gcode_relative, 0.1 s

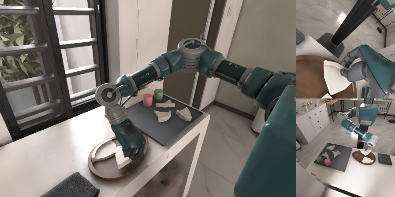R 409 80 65, 8 0 -100, -99 -12 -8, 5, tips 14 36 124, 23 56 125, 6 57 124, -10 43 56, -22 42 51. Base. Camera 109 356 514, 58 -65 -49, -72 -69 6

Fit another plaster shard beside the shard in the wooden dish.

G91 G1 X-0.7 Y-0.1 Z-3.0 A0.2 B0.0 C-0.5 S0.0
